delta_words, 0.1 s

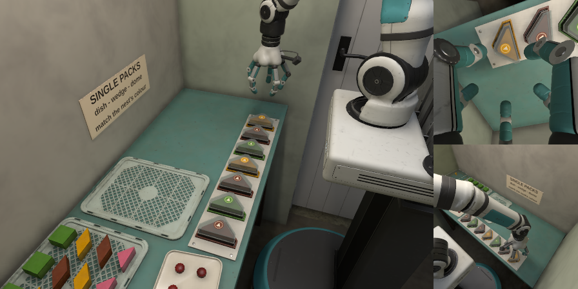R 174 486 943, 0 100 0, -100 0 1, 84, tips 0 -50 147, 47 -15 146, 29 40 146, -29 40 146, -47 -15 146. Base. Camera 662, 0 62 78, 100 0 0

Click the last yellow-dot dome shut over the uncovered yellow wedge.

R up 5 tipaway 0 open 1t500500500i500500500m500500500r500500500l500500500 B500500500
